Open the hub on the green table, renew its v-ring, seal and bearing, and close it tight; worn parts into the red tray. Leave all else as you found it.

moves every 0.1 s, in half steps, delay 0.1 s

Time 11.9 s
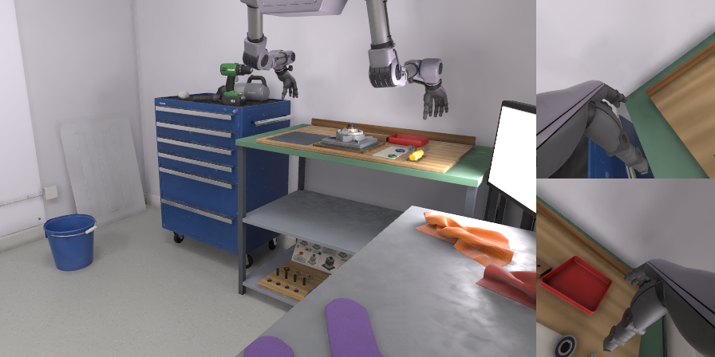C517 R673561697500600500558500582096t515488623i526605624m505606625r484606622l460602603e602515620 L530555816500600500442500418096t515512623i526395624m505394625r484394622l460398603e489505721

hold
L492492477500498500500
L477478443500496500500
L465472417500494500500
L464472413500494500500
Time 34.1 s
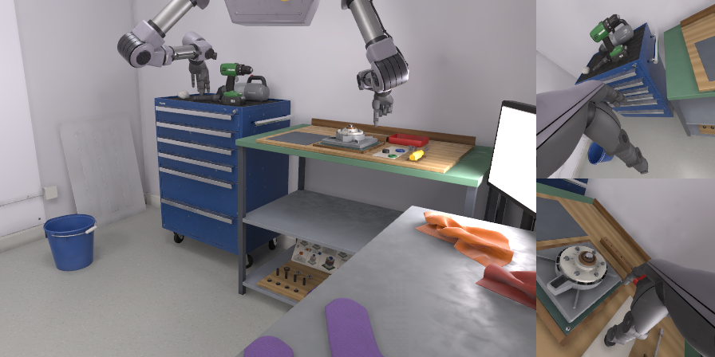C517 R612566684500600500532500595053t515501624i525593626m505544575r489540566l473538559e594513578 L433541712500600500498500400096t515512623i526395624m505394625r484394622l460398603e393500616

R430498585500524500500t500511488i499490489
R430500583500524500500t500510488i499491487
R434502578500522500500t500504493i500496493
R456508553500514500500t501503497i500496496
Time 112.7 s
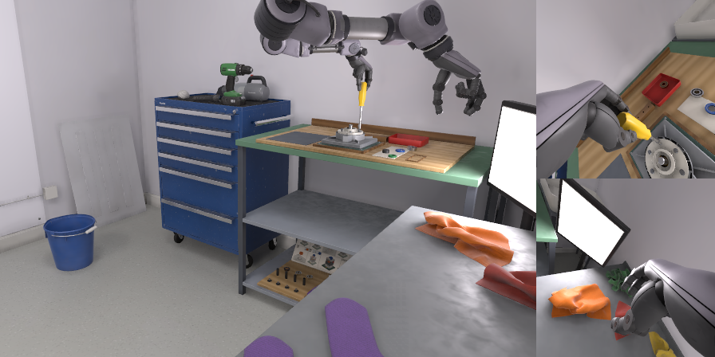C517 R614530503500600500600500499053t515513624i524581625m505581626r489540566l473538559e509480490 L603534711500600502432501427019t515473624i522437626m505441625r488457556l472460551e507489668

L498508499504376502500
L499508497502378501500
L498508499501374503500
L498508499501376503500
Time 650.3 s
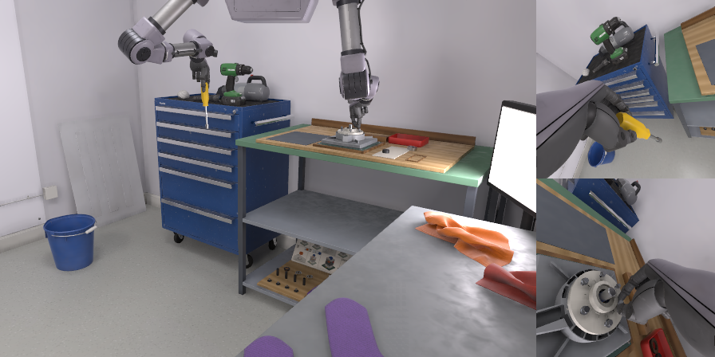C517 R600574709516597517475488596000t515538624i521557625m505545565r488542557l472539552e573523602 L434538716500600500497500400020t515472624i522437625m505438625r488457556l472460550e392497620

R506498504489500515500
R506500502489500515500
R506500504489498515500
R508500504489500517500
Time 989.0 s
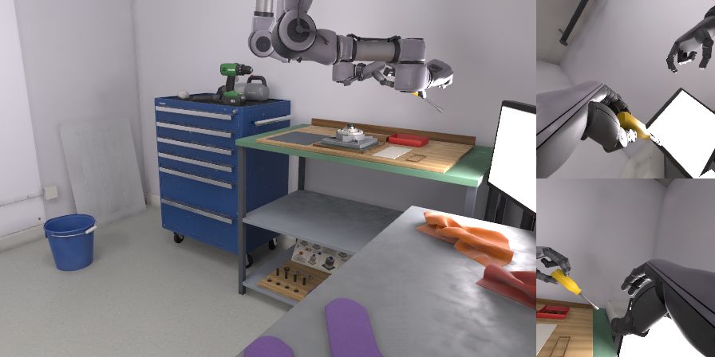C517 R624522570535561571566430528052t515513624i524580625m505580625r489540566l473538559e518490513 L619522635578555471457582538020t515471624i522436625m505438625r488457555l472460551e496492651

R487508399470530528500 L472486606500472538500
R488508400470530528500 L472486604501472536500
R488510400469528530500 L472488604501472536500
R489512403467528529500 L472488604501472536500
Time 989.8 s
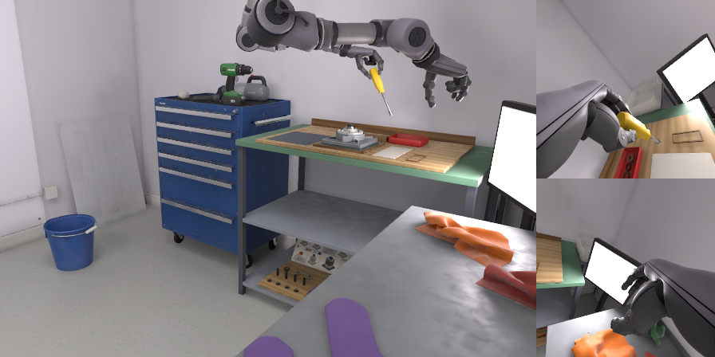C517 R618527526520595525596476516052t515513624i524580625m505580625r489540566l473538559e505483499 L605518679544590493411544513020t515471624i522436625m505438625r488457555l472460551e484486670

R489516398468528532500 L475490607502474538500
R491514404469526530500 L473492607500474538500
R495510438478518519500 L474492609500474538500
L475500603501474536500
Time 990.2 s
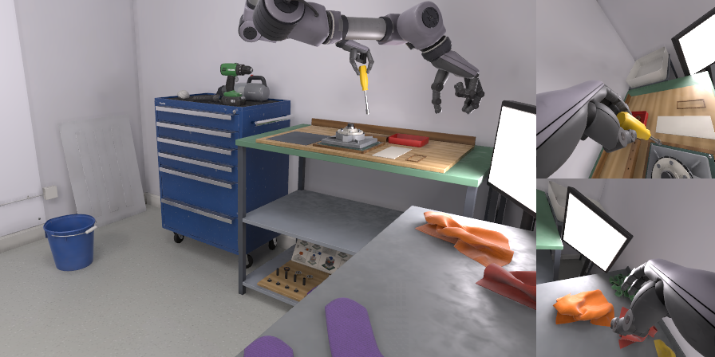C517 R615530505502600502600498500052t515513624i524580625m505580625r489540566l473538559e509479490 L599517702518598499402518496020t515471624i522436625m505438625r488457555l472460551e485476690

L481532579503480528500
L488564551502488519500
L493562521
L498536505
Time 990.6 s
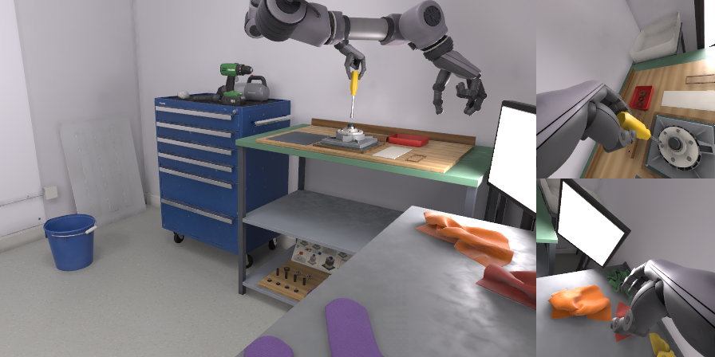C517 R615530504501600500600499499052t515513624i524580625m505580625r489540566l473538559e510480490 L595525717500600500401500484020t515471624i522436625m505438625r488457555l472460551e490472697

L500514500
hold
L500500500
hold
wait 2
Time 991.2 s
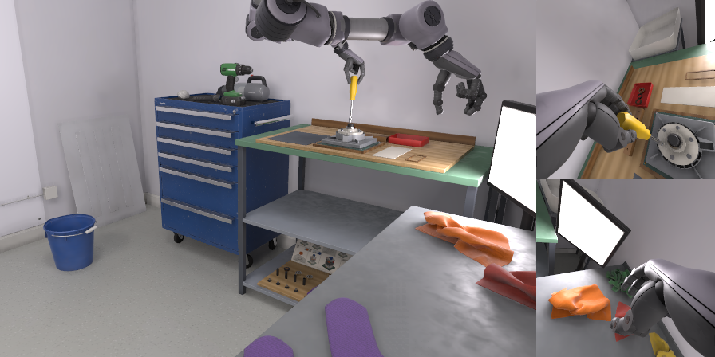C517 R615530504500600500600500499052t515513624i524580625m505580625r489540566l473538559e510480491 L594528717500600501401500484020t515471624i522436625m505438625r488457555l472460551e491475694

hold
L501500503
R501502503
hold
R500500500 L502498501
hold
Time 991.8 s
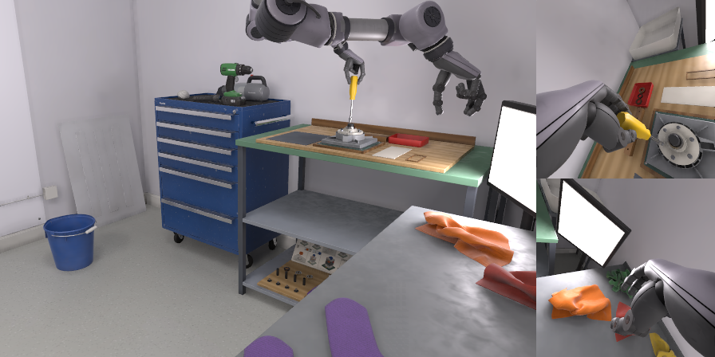C517 R615531504500600500600500499052t515513624i524580625m505580625r489540566l473538559e510480491 L595528717500600501401500484020t515471624i522436625m505438625r488457555l472460551e491475694

L500500500500492500500
L498506499503454499500
R500500500 L497510497503412499500
L498512495503388499500
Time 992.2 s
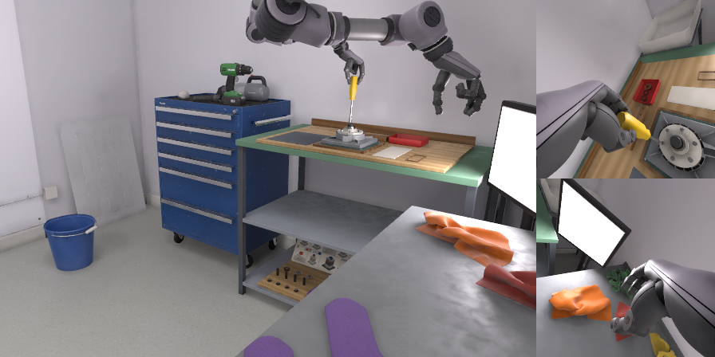C517 R615531504500600500600500499052t515513624i524580625m505580625r489540566l473538559e510480491 L594529718500600502407501463020t515471624i522436625m505438625r488457555l472460551e492477691

L502510501504382500500
L503512503504380502500
L504512502502378501500
L504512502502378501500
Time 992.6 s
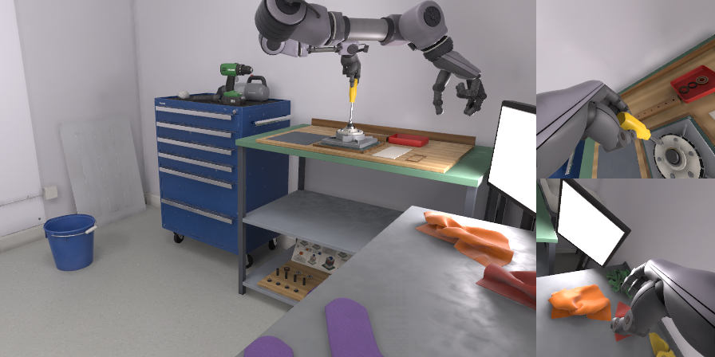C517 R615531504500600500600500499052t515513624i524580625m505580625r489540566l473538559e510480491 L594532718499600502467501405020t515471624i522436625m505438625r488457555l472460551e506489670

L502512501502384501500
L500508500503424503500
hold
L497500501501494503500
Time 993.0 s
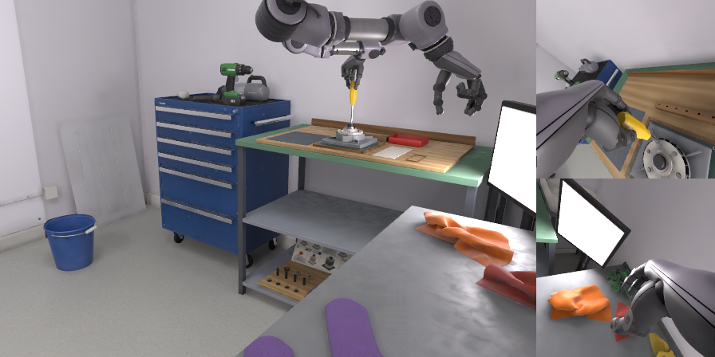C517 R615531504501600500600499499052t515513624i524580625m505580625r489540566l473538559e510480491 L595534718498600501533502405020t515471624i522436625m505438625r488457555l472460551e527488663

hold
hold
L500500500
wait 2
L472504522487500485500
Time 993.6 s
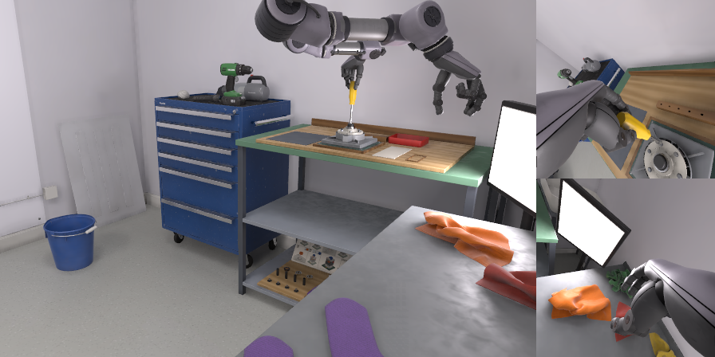C517 R615531504500600500600500499052t515513624i524580625m505580625r489540566l473538559e510480491 L594534718497600502533503406020t515471624i522436625m505438625r488457555l472460551e528487663

L450508543477500474500
L456508535482502481500
L485508509493504492500
L502506495499514497500
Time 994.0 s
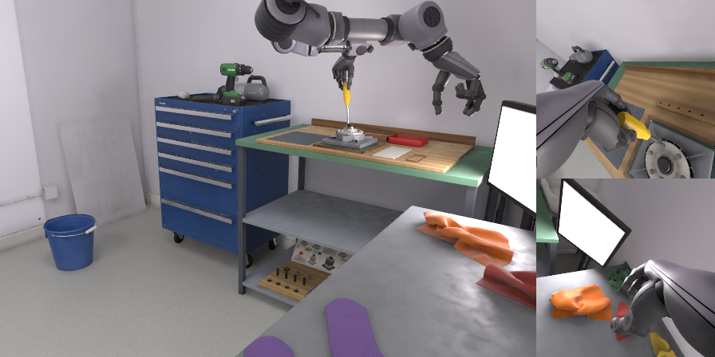C517 R614531504500600500600500499052t515513624i524580625m505580625r489540566l473538559e510480491 L587535724509599491532489406020t515471624i522436625m505438625r488457555l472460551e515487672

L502506495503524499500
L502506495503530497500
L503506493504532495500
L501506492504534495500
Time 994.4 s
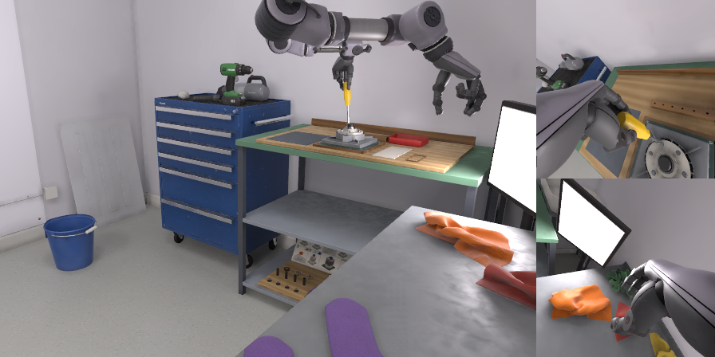C517 R615531504500600500600500499052t515513624i524580625m505580625r489540566l473538559e510480491 L589535723510599491518490402020t516472624i522436625m505438625r488457555l472460551e511487673

L501506492502540495500
L501508494506568492500
L500508496510590492500
L495508496508566493500
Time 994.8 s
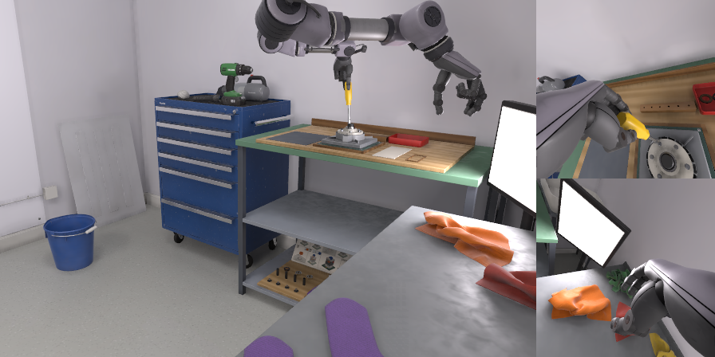C517 R615531504500600500600500499052t515513624i524580625m505580625r489540566l473538559e510480491 L590535722511599492483494402020t516472624i522436625m505438625r488457555l472460551e502487675

hold
hold
Lt503464484i498522491m500517492
L497508497500508500500
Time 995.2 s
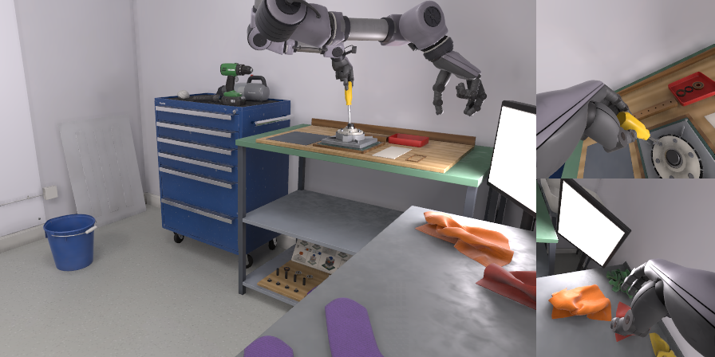C517 R615531504500600500600500499052t515513624i524580625m505580625r489540566l473538559e510480491 L589535722512599493455499411020t516471624i522436625m505438625r488457555l472460551e494484679

L497508497504542495500
L497508497510572493500
L494508499507556494500
L496508498502522496500
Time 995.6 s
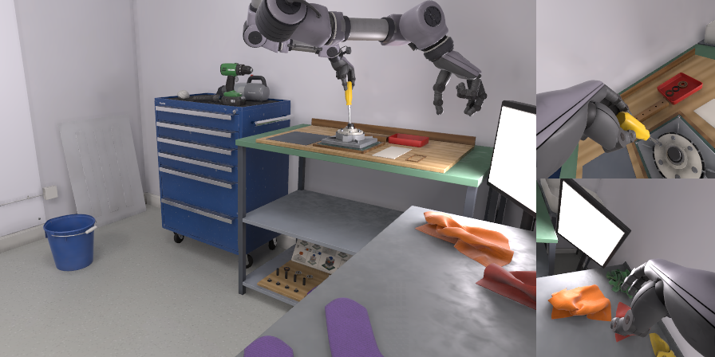C517 R615531504500600500600500499052t515513624i524580625m505580625r489540566l473538559e510480491 L589535722512599493433504426020t514471624i522436625m505437625r488457555l472460551e488480684

hold
hold
L496508498503540497500
L497508497510576493500t507464484
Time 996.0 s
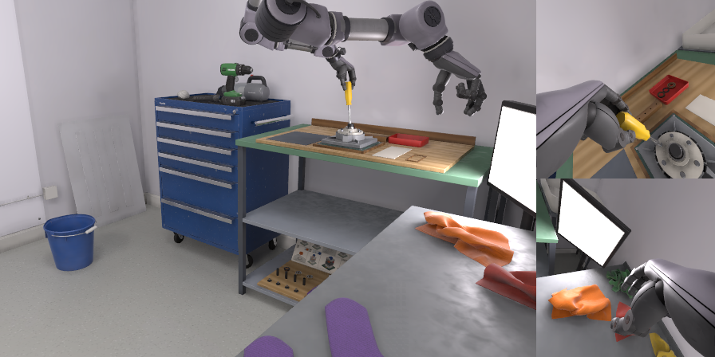C517 R615531504500600500600500499052t515513624i524580625m505580625r489540566l473538559e510480491 L589535722514599493426506433020t513471624i522436625m505437625r488457555l472460551e486479687

L493508501510562493500
hold
hold
hold
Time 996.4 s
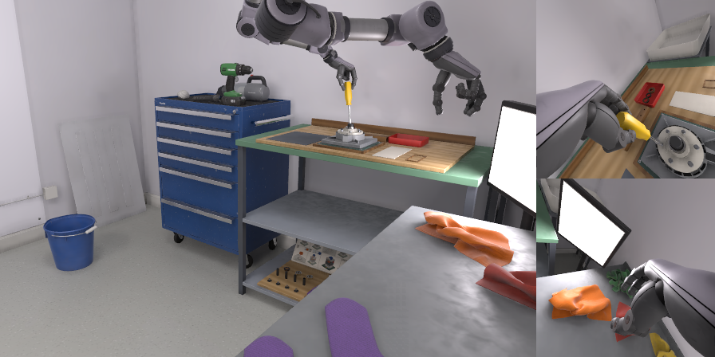C517 R615531504500600500600500499052t515513624i524580625m505580625r489540566l473538559e510480491 L589535722515599493407512466020t514471624i522436625m505438625r488457555l472460551e483472695

L498508499503530497500
L498508499507560494500
L496508500507564494500
L496508498504538495500
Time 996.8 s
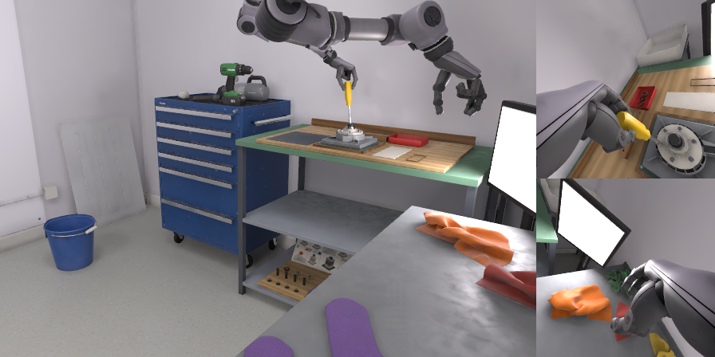C517 R615531504500600500600500499052t515513624i524580625m505580625r489540566l473538559e510480491 L589535722515599493402514487020t515471624i522436625m505438625r488457555l472460551e483468700

hold
hold
hold
L496510498503530499500
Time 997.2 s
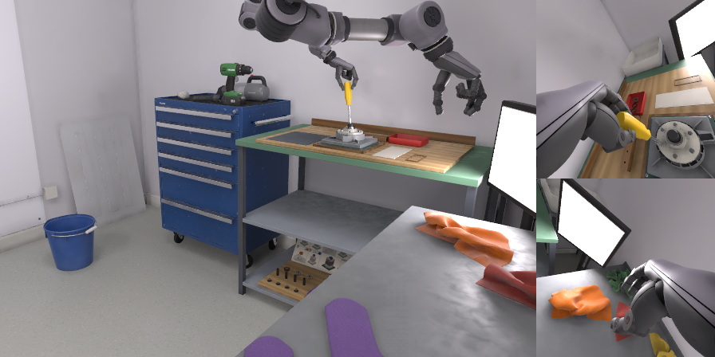C517 R615531504500600500600500499052t515513624i524580625m505580625r489540566l473538559e510480491 L589535722516598492401516504020t515471624i522436625m505438625r488457555l472460551e485464704

L496510498509560495500
L498508499508564493500
L498508495502538495500
hold
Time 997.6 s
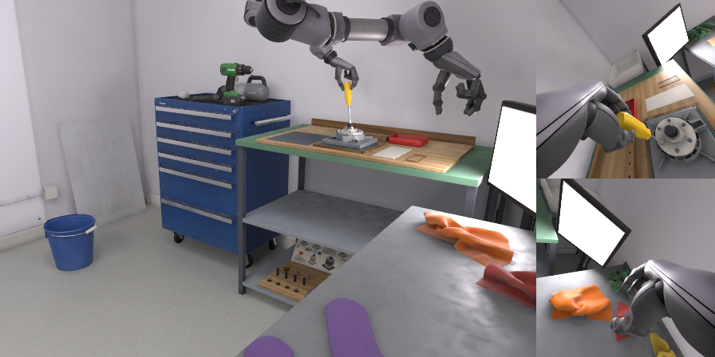C517 R615531504500600500600500499052t515513624i524580625m505580625r489540566l473538559e510480491 L589535722516598492408518535020t515471624i522436625m505438625r488457555l472460551e490461708

hold
L498508499
L498508499503512499500
L498508499507550494500
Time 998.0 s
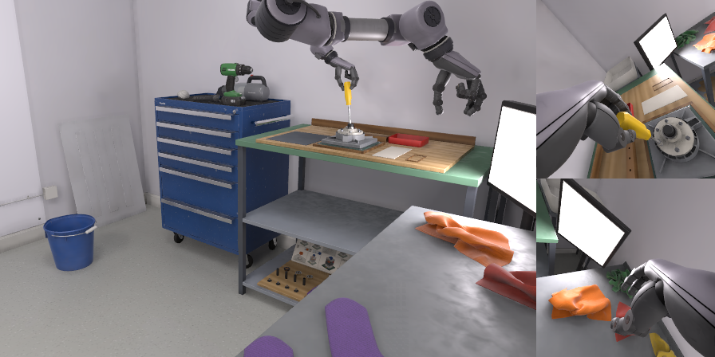C517 R615531504500600500600500499052t515513624i524580625m505580625r489540566l473538559e510480491 L589535722517598491410519540020t515471624i522436625m505438625r488457555l472460551e492461709

L499508497510574493500
L500506496505552494500
L497506497501520498500
hold
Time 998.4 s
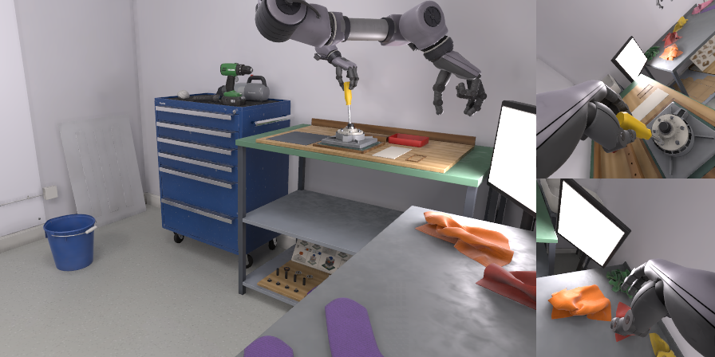C517 R615531504501600500600499499052t515513624i524580625m505580625r489540566l473538559e510480491 L589535722518598490432520570020t515471624i522436625m505438625r488457555l472460551e501463708

hold
L499500497
L502494495501496503500
L516494485508470512500
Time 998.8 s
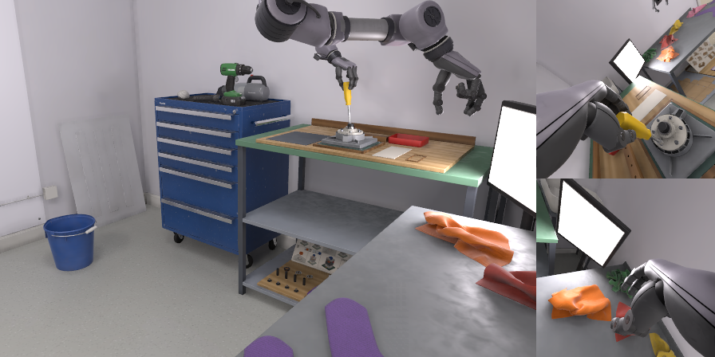C517 R615531504500600500600500499052t515513624i524580625m505580625r489540566l473538559e510480491 L589535722517598489433519571020t515471624i522436625m505438625r488457555l472460551e502463708

L531496475512442523500
L537496466513426526500t507464484
L529494480509414515500
L513496495505402504500
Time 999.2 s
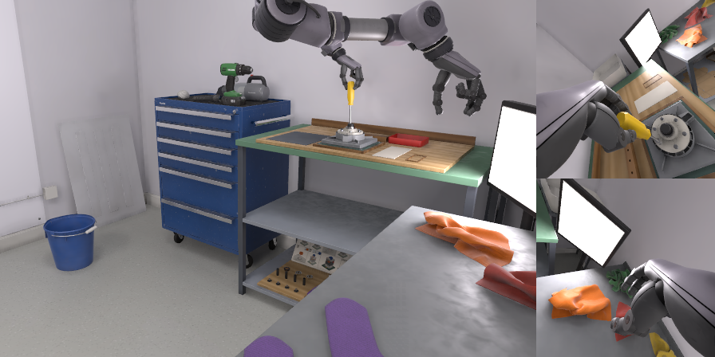C517 R615531504500600500600500499052t515513624i524580625m505580625r489540566l473538559e510480491 L593534718504600499411504545020t515471624i522436625m505438625r488457555l472460551e497468703

L502500501503396499500
L503500499503390499500
L502500501503388499500
L501498503503386499500
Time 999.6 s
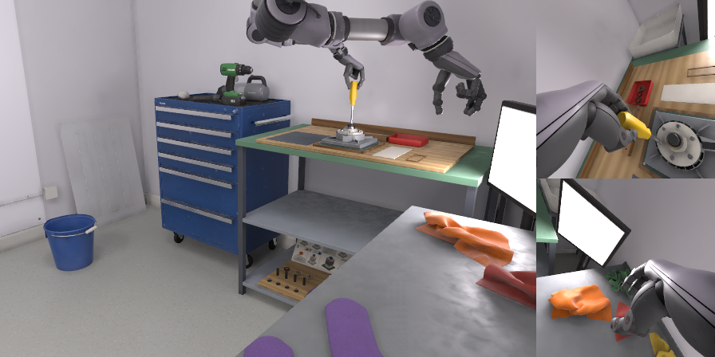C517 R615531504500600500600500499052t515513624i524580625m505580625r489540566l473538559e510480491 L595534717501600502404501473020t518472624i522436625m505439625r488457555l472460551e493479688

L501500503502386501500
L501500503504388502500t503464483
L502500501504386502500
L502498501502390501500
